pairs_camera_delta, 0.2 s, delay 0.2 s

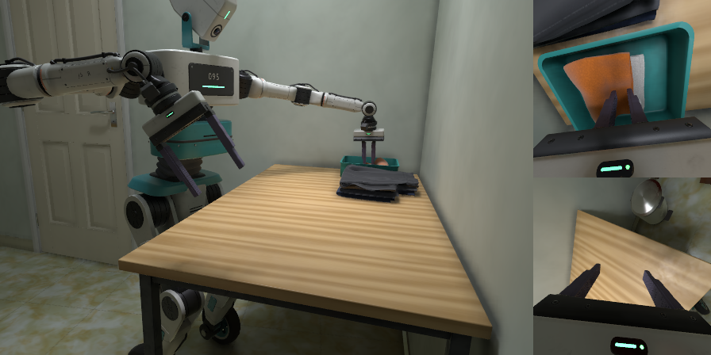R -102 -2 729, 54 83 14, -84 52 18, 100. L 466 -56 1619, 8 95 31, -94 -3 35, 24. Base. Camera 1120, 2 -98 -22

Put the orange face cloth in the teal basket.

R: position x=+0 y=+0 z=+0 | L: position x=-6 y=+2 z=+2 rotation rx=-0.1 ry=-2.3 rz=+0.0 | base forward=+0 left=+0 turn_left=+0.0
